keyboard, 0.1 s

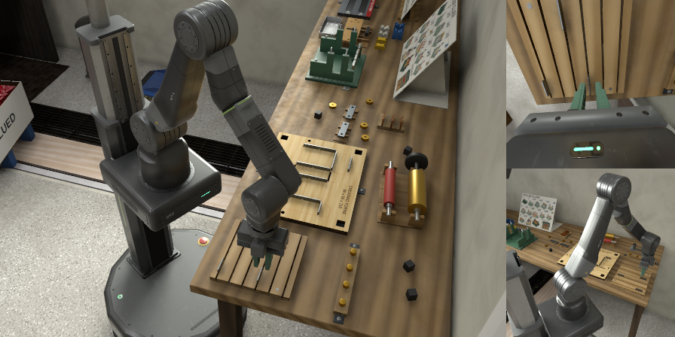R 24 989 735, 1 100 0, 95 0 -30, 18. Base. Camera 1039, 0 68 73, 100 0 0

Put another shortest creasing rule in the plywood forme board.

> a2 f1 s2
